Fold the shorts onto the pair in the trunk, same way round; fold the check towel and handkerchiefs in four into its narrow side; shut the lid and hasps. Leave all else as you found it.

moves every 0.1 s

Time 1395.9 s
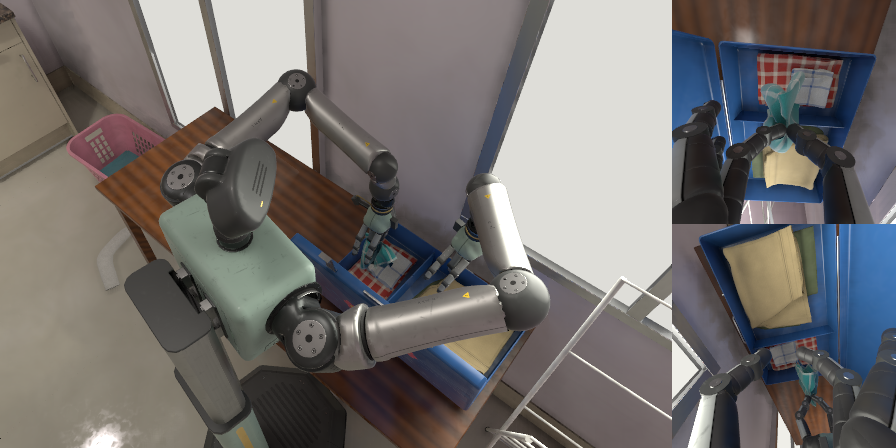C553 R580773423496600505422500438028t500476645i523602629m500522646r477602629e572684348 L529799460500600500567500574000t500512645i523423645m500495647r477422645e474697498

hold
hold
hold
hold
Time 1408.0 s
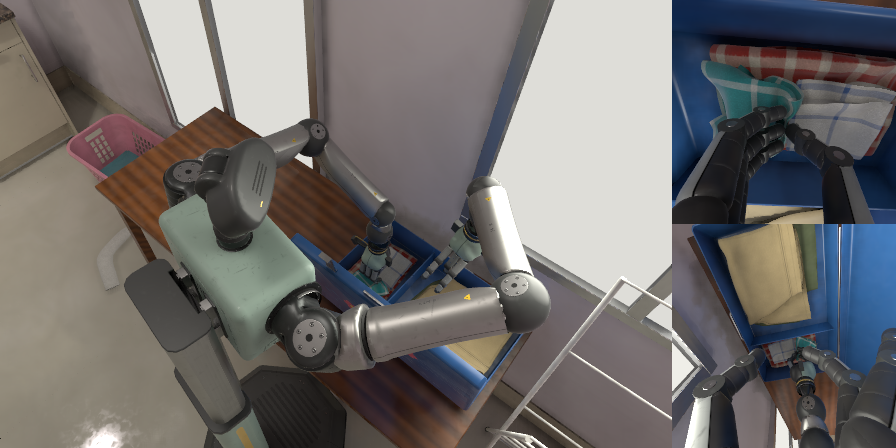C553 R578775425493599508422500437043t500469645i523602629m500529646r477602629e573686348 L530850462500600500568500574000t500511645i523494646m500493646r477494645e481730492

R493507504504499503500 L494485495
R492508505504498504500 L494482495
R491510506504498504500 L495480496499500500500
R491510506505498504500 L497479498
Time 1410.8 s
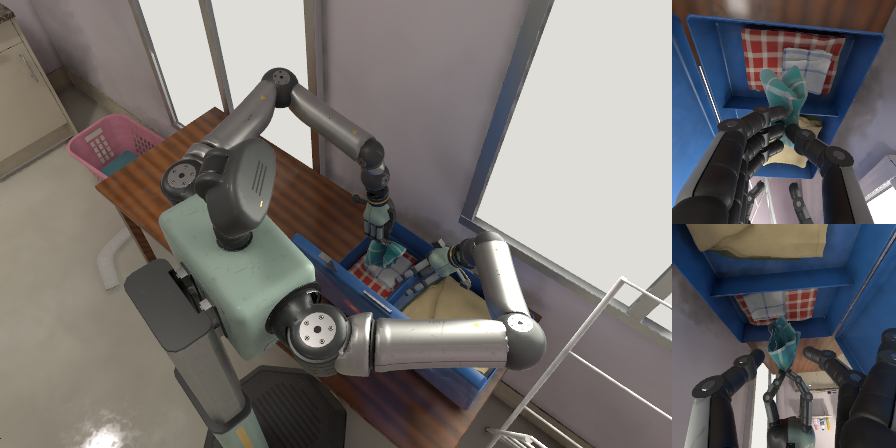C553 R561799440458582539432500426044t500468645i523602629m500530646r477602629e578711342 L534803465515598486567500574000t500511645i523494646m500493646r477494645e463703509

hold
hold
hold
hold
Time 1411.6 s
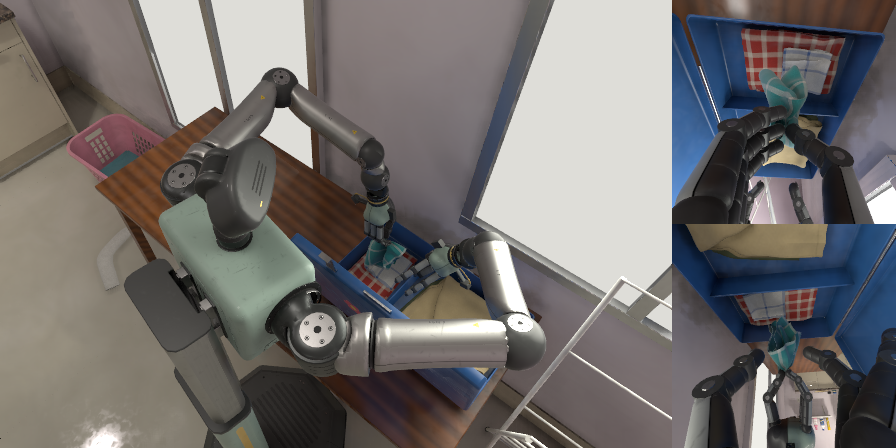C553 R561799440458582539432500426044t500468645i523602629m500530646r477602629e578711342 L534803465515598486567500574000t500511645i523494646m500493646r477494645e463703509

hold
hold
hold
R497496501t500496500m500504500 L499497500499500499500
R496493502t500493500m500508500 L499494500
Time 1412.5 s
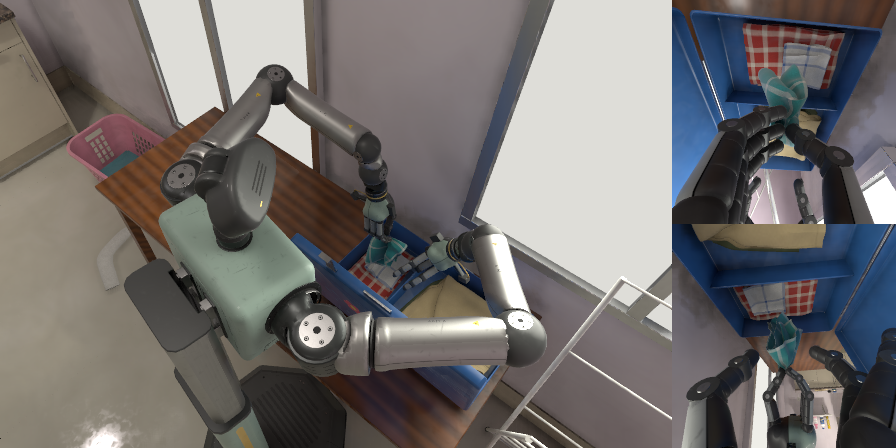C553 R559794443457582539432500426058t500461645i523602629m500537646r477602629e578709343 L534798465518597483567500574000t500511645i523494646m500493646r477494645e459702510

R492484509 L498483500498500497500e490492504
R491485509501499501500 L498484500497500498500
R490487509 L498484500497500498500
R491489510501500501500 L499484500498500497500
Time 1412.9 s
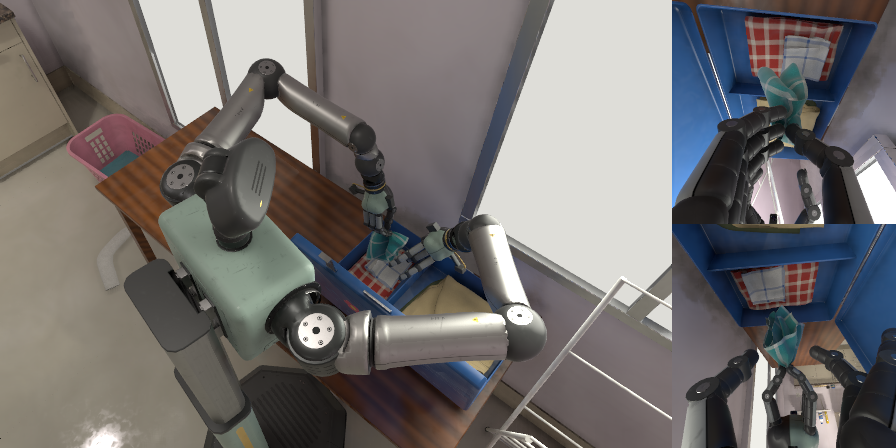C553 R556788447456581540433500426059t500461645i523602629m500537646r477602629e578707345 L533791465522595479567500574000t500511645i523494646m500493646r477494645e454699512

R491491509 L498486500498500497500
R491493508501500501500 L498488500498501498500
R491495508501500501500 L499491500
R491497508 L499494500499500499500
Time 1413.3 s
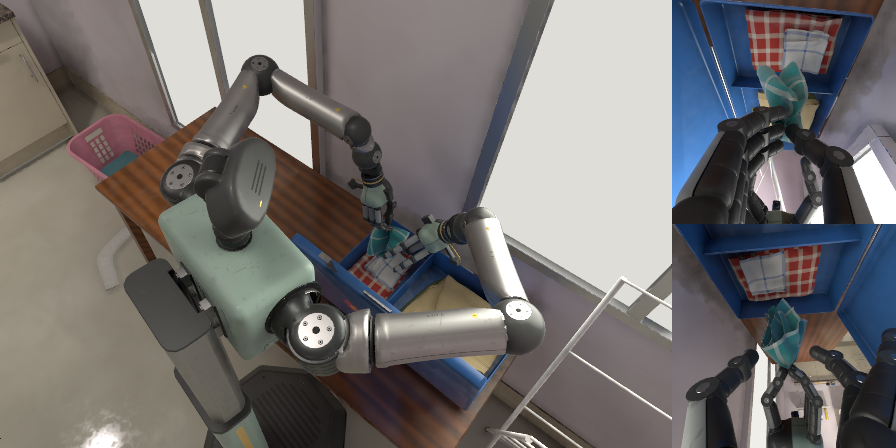C553 R552785451455579541433500426059t500461645i523602629m500537646r477602629e578707347 L533786465525594477568500573000t500511645i523494646m500493646r477494645e451697514

R491500508500500501500 L499496499
R491502507 L499498499
R490506507
R491510507501500500500
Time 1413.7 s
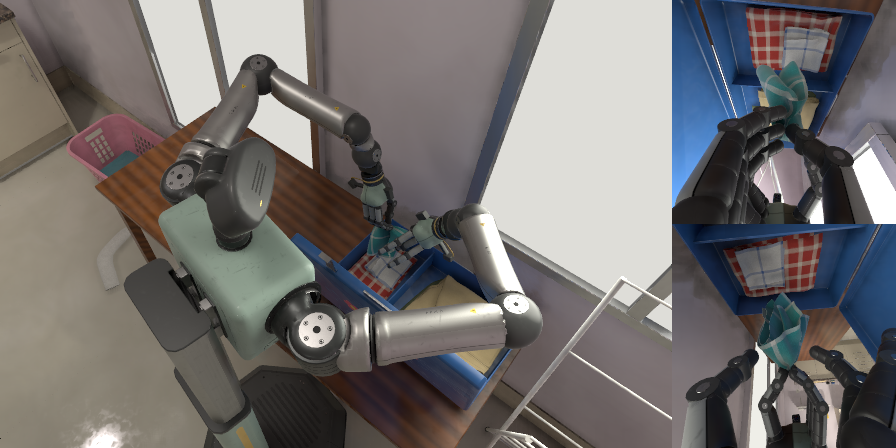C553 R549786454454579541433499426059t500461645i523602629m500537646r477602629e578709351 L533785465525594476568500574000t500511645i523494646m500493646r477494645e450697514

R492512506
R493512504
R494511503
R495510503e499504508
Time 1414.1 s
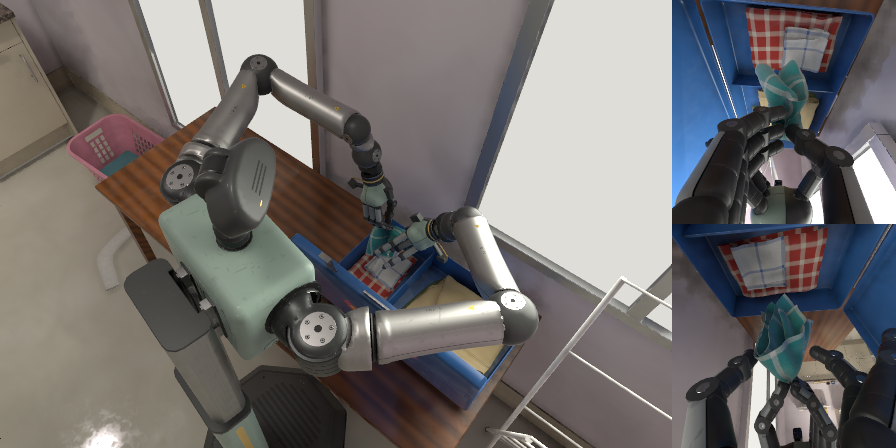C553 R546792457454579541433500426059t500461645i523602629m500537646r477602629e578712354 L533785465525594476568500574000t500511645i523494646m500493646r477494645e450697514

R495508502e500500507
R496505501e500502505
hold
hold
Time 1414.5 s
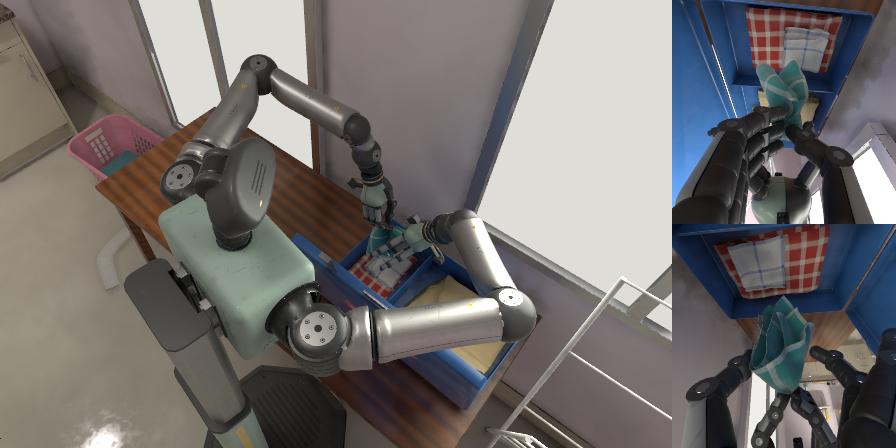C553 R545795458454579541433500426059t500461645i523602629m500537646r477602629e578713355 L533786465525594476568500574000t500511645i523494646m500493646r477494645e450697514

hold
hold
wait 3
R500499499
hold
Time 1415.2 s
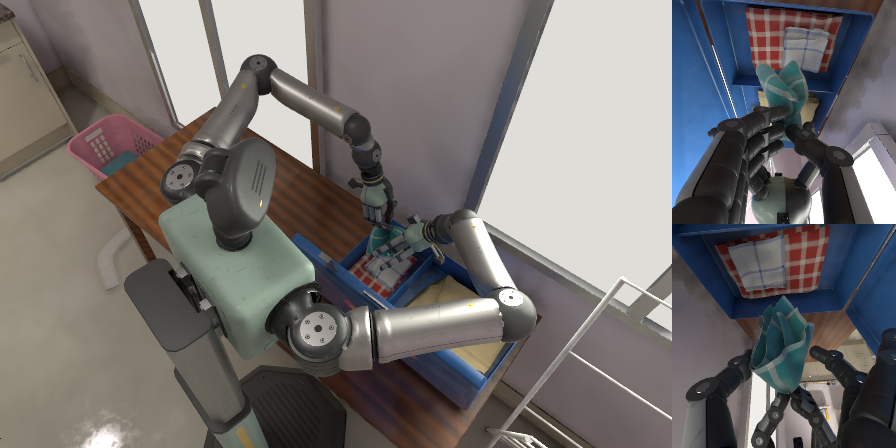C553 R545795458454579541433500426059t500461645i523602629m500537646r477602629e578712355 L533785465525594476568500574000t500511645i523494646m500493646r477494645e450697514

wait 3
Rt500503500m500497500
Rt500505500m500495500
hold
Rt500505500m500495500
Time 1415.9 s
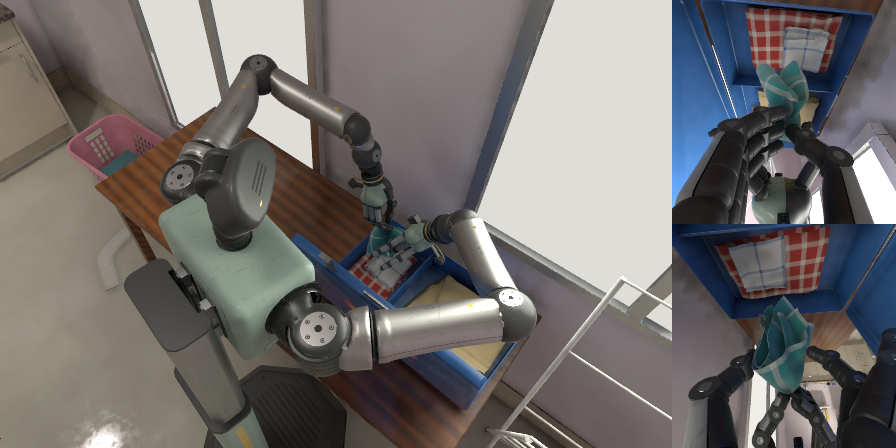C553 R545795458454579541433500426052t500464645i523602629m500534646r477602629e578712355 L533785465525594476568500574000t500511645i523494646m500493646r477494645e450697514

Rt500505500m500496500
Rt500505500m500496500
Rt500505500m500496500
Rt500505500m500496500
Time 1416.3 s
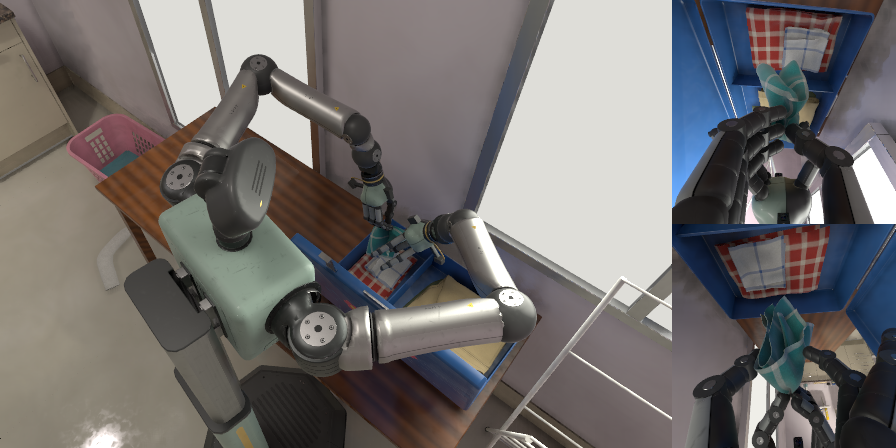C553 R545795458454579541433500426043t500469645i523602629m500530646r477602629e578712355 L533785465525594476568500574000t500511645i523494646m500493646r477494645e450697514

Rt500505500m500496500
Rt500505500m500496500
Rt500505500m500496500
Rt500505500m500496500
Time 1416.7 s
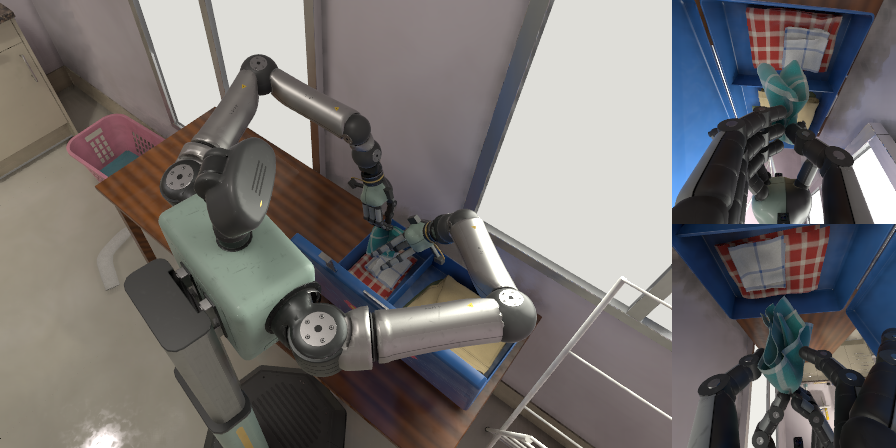C553 R545795458454579541433500426032t500475645i523602629m500524646r477602629e578712355 L533785465525594476568500574000t500511645i523494646m500493646r477494645e450697514

Rt500505500m500496500
Rt500505500m500496500
Rt500505500m500496500
Rt500505500m500496500
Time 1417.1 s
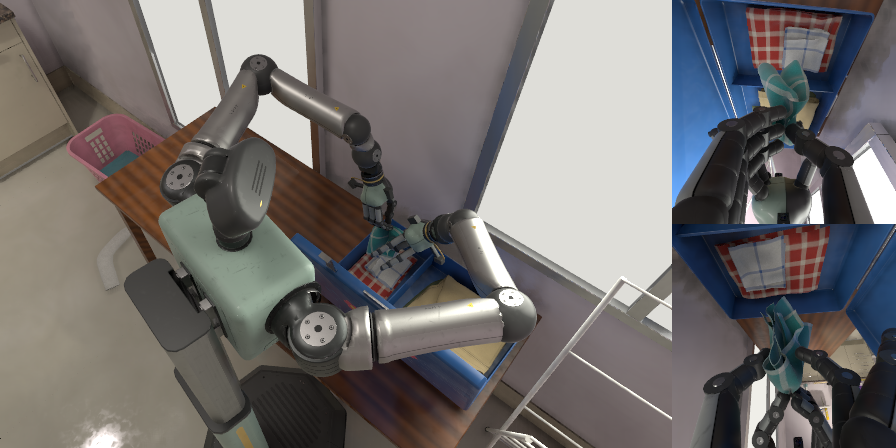C553 R545795458454579541433500426022t500480645i523602629m500520646r477602629e578712355 L533785465525594476568500574000t500511645i523494646m500493646r477494645e450697514

Rt500505500m500496500
Rt500505500m500496500
Rt500505500m500496500
Rt500505500m500496500
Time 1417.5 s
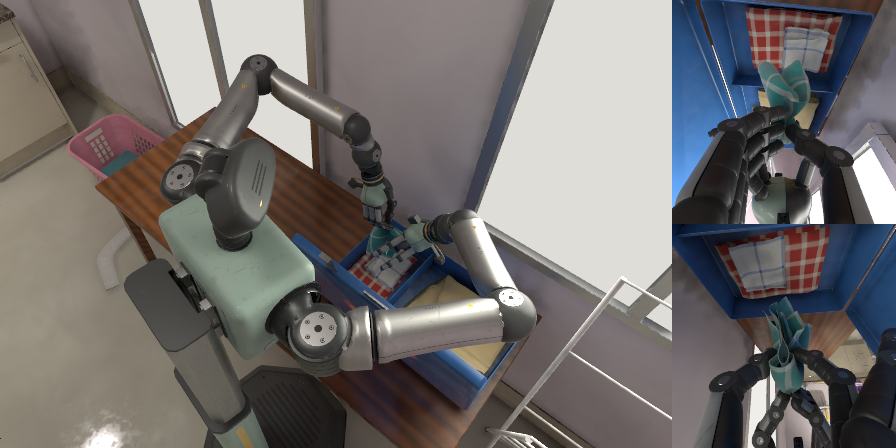C553 R545795458454579541433500426012t500486645i523602629m500516646r477602629e578712355 L533785465525594476568500574000t500511645i523494646m500493646r477494645e450697514

Rt500505500m500496500
Rt500505500m500496500
Rt500505500m500496500
Rt500505500m500496500
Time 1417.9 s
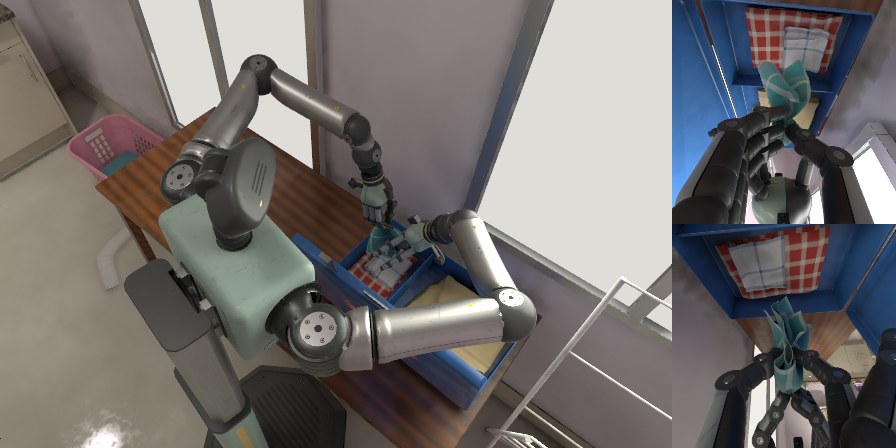C553 R545795458454579541433500426003t500491645i523602629m500511646r477602629e578712355 L533785465525594476568500574000t500511645i523494646m500493646r477494645e450697514

Rt500505500m500496500
Rt500505500m500496500
Rt500506500m500495500
Rm500494499
Rt500503498m500496498
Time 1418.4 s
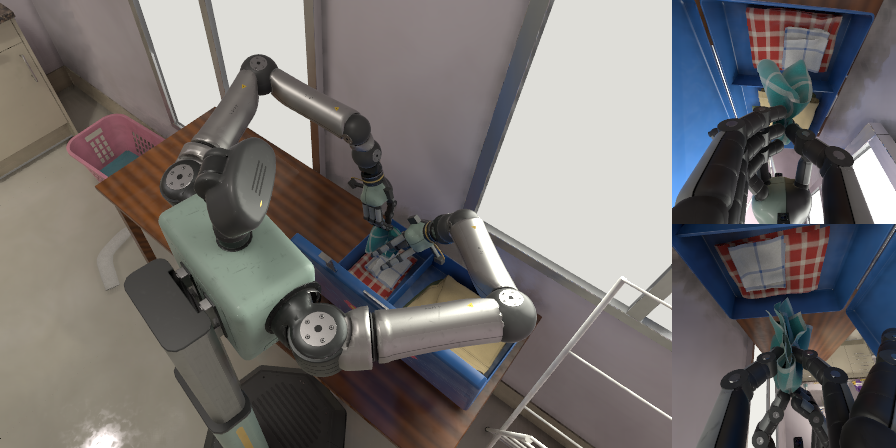C553 R545795458454579541433500426001t500493647i523602629m500511648r477602629e578712355 L533785465525594476568500574000t500511645i523494646m500493646r477494645e450697514

Rt500509496i500498502m500487495r500498502
Rt500514493i500494505m500480491r500495504
Rt500517492m500476489r500494505
Ri500494505r500494505
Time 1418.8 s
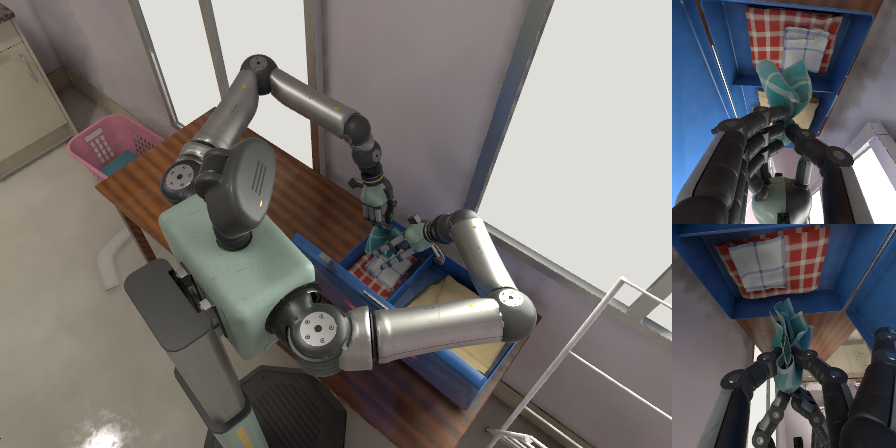C553 R545795458454579541433500426000t500493646i523598633m500511647r477599632e578712355 L533785465525594476568500574000t500511645i523494646m500493646r477494645e450697514

Ri500494505r500494505
Ri500493505r500493505
Ri500493505r500493505
Rr500493504
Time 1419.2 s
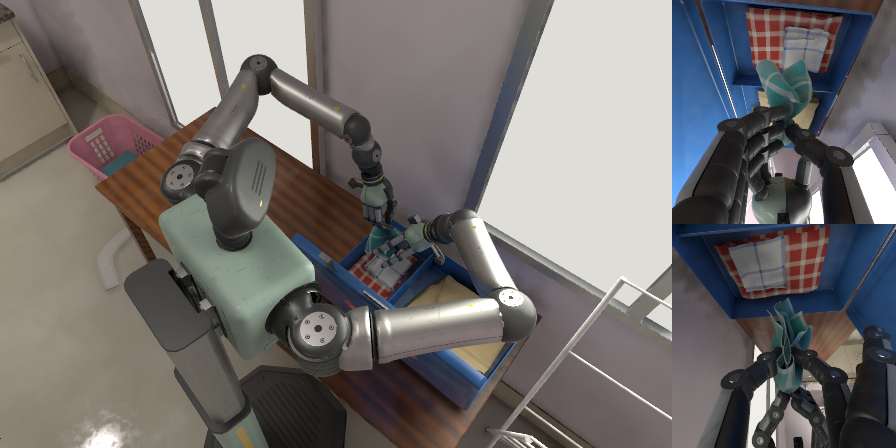C553 R545795458454579541433500426000t500493646i523590639m500511647r477590639e578712355 L533785465525594476568500574000t500511645i523494646m500493646r477494645e450697514

Ri500494503r500493504
Rr500493504
Ri500496502r500493504
Ri500494503r500493503
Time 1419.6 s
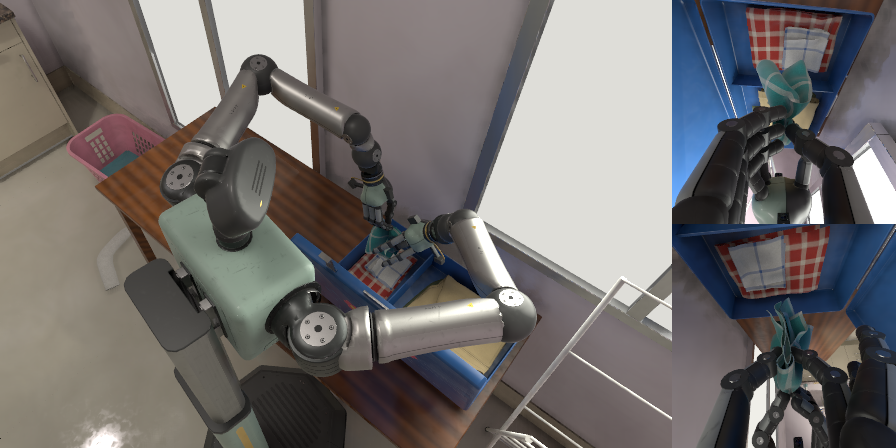C553 R545795458454579541433500426000t500493646i523585642m500511647r477582643e578712355 L533785465525594476568500574000t500511645i523494646m500493646r477494645e450697514

Ri500494503
Rr500496501
Ri500496502
hold
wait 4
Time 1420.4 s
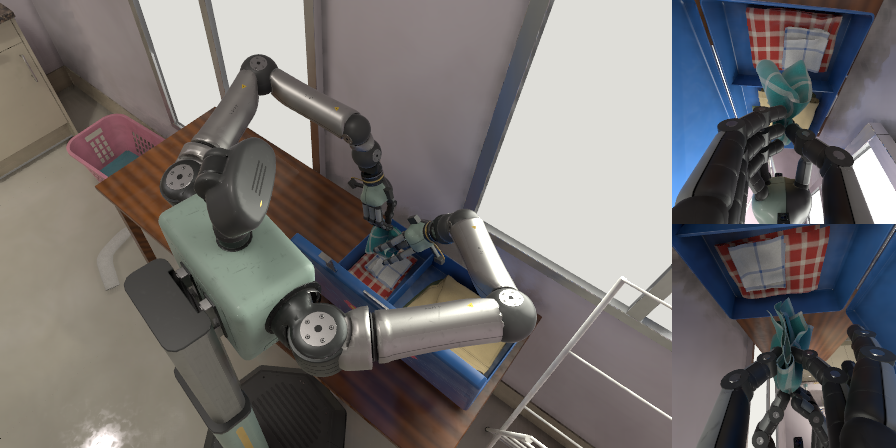C553 R545795458454579541433500426000t500493646i523577645m500511647r477577645e578712355 L533785465525594476568500574000t500511645i523494646m500493646r477494645e450697514

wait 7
R499499498t500515492m500479490
R499497497t500514493m500480491
R500495497t500513494m500481492
R500494496m500482492
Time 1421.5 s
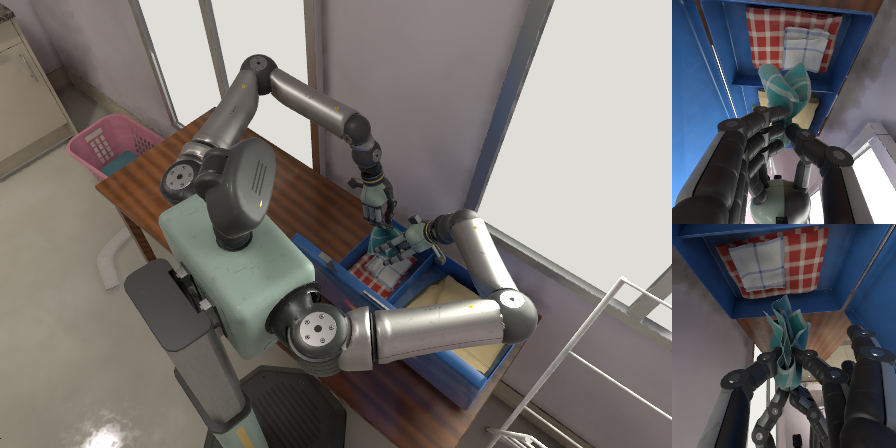C553 R546793457454579541433500426000t500493646i523577645m500511648r477577645e578712354 L533785465525594476568500574000t500511645i523494646m500493646r477494645e450697514

R500493496m500483493
R500492496t500512494
R501491497
R501490497m500484493
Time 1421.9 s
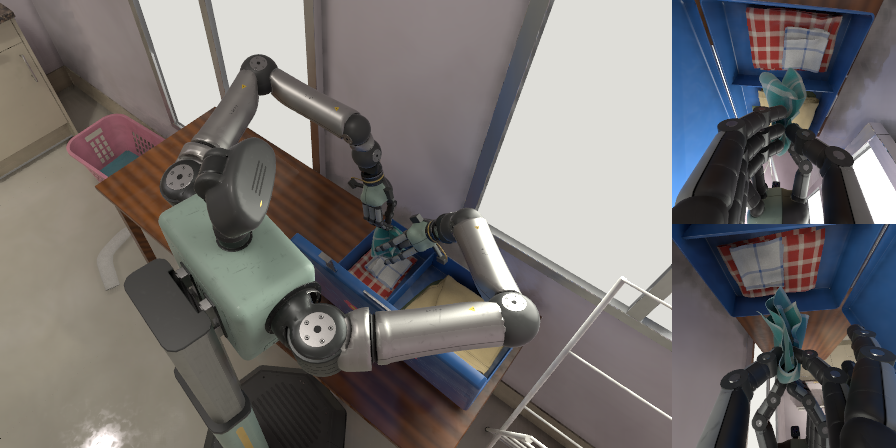C553 R546791455454579542433500426000t500493646i523577645m500511648r477577645e578711352 L533785465525594476568500574000t500511645i523494646m500493646r477494645e450697514

R500491498t500512495
R500493499
R500495499
R500496499
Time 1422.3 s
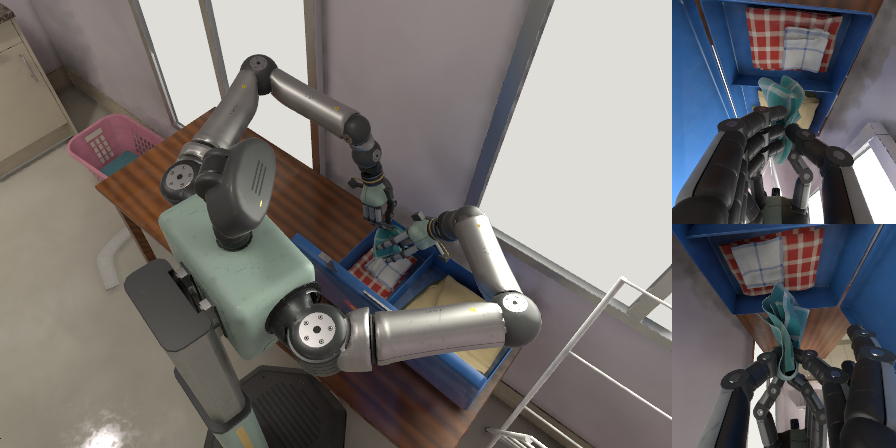C553 R547788455454579541433500426000t500493646i523577645m500511648r477577645e578709351 L533785465525594476568500574000t500511645i523494646m500493646r477494645e450697514

hold
hold
hold
hold
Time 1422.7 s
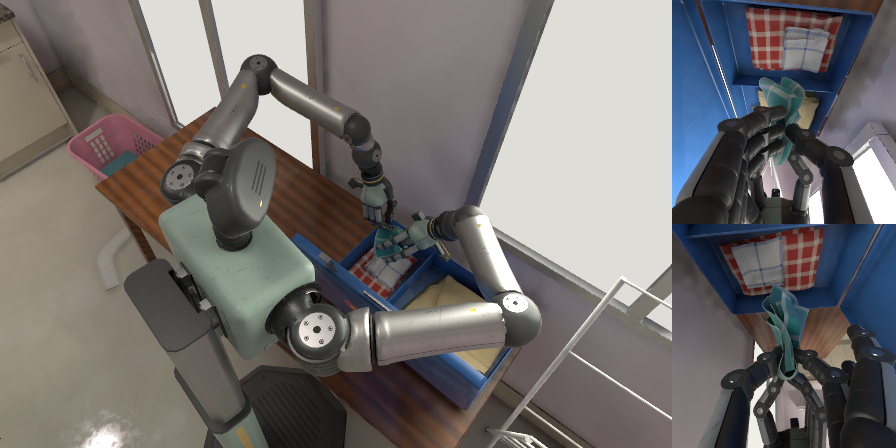C553 R547787455454579541433500426000t500493646i523577645m500511648r477577645e578709351 L533785465525594476568500574000t500511645i523494646m500493646r477494645e450697514

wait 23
B500502500
B499507501
R498499500 B497514502
B496521503
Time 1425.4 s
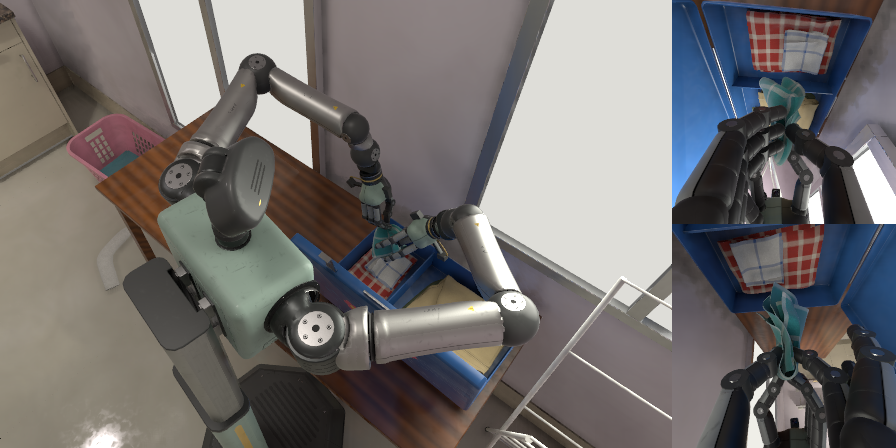C553 R545788457454578541433500426000t500493646i523577645m500511648r477577645e576709353 L532786467525594477567500574000t500511645i523494646m500493646r477494645e448697516

B496528505
B495535506
B493540506
B492545507
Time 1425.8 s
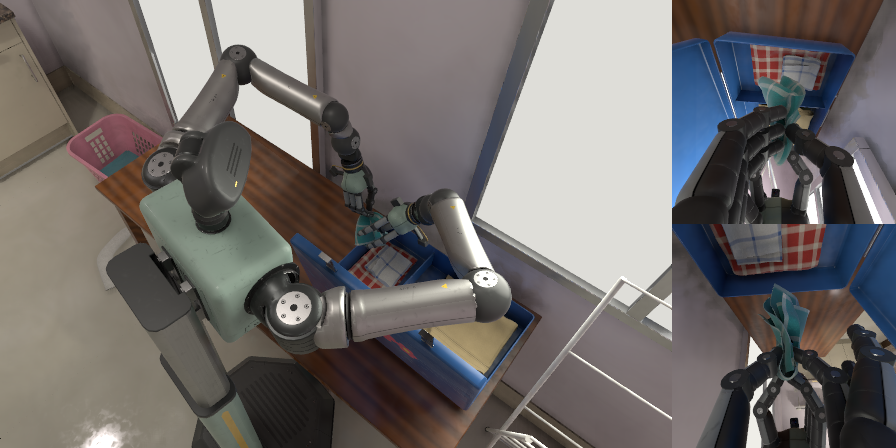C553 R534787467453579541434500425000t500493646i523577645m500511648r477577645e565709366 L520785477526594477566500575000t500511645i523494646m500493646r477494645e434697526

B491550508
B491554509
Rt500511495 B490558509
B489562510
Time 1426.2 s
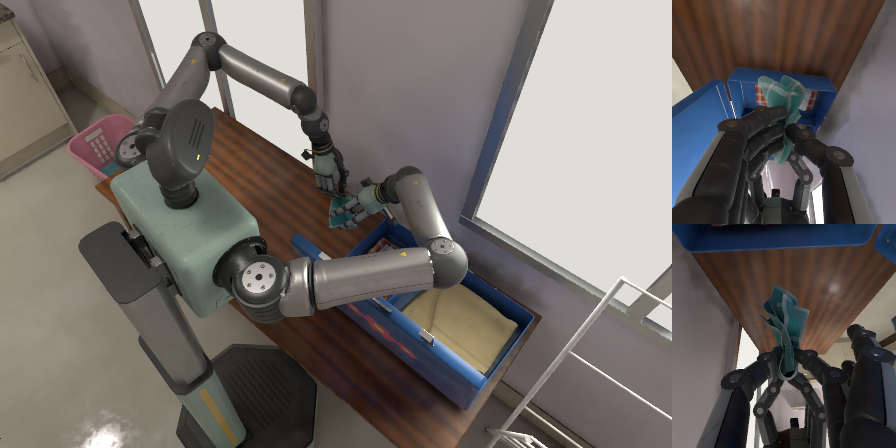C553 R511787486452579539436500423000t500493646i523577645m500511648r477577645e547709384 L498785496526594478564500577000t500511645i523494646m500493646r477494645e412697541

B489566511
B489567511
B488570511
B488570511
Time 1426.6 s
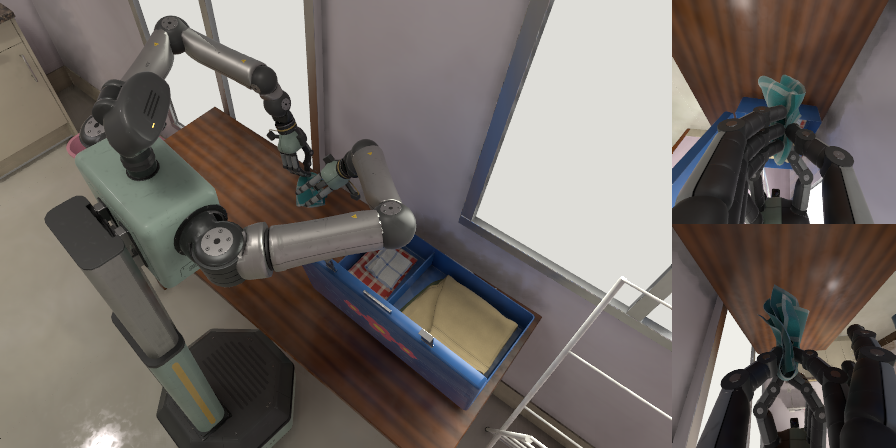C553 R488787506451579538438500421000t500493646i523577645m500511648r477577645e523709408 L474786515527594478562500579000t500511645i523494646m500493646r477494645e383697560

B488569511
B487571511
B488568511
B489567511
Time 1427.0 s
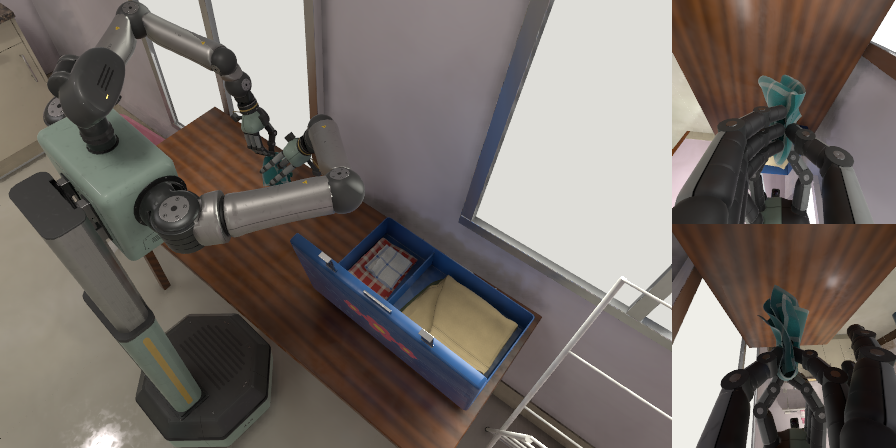C553 R459787528450579536441500419000t500493646i523577645m500511648r477577645e499709431 L445785536528594479559500581000t500511645i523494646m500493646r477494645e353697578

B489565510
B489563510
B489560510
B490556509
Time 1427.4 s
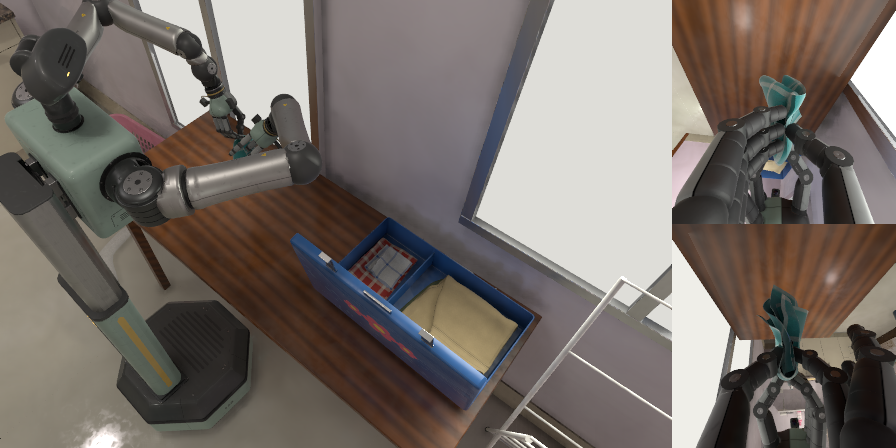C553 R430787549449579534444500417000t500493646i523577645m500511648r477577645e476709451 L415786557529594480556500583000t500511645i523494646m500493646r477494645e326697593

B491551508
B493545507
B494540506
L502500498 B494534506
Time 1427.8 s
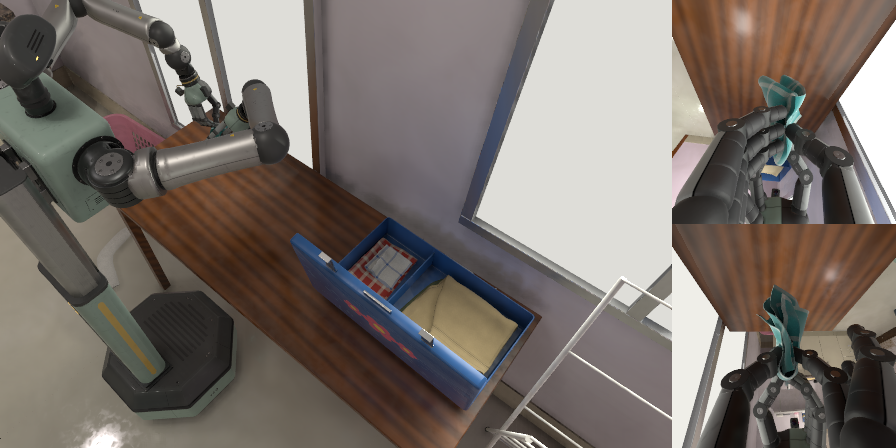C553 R409787563448579533446500416000t500493646i523577645m500511648r477577645e458709465 L395785571529594481554500584000t500511645i523494646m500493646r477494645e305697605

B495529505
B497522503
B498516502
B498508502
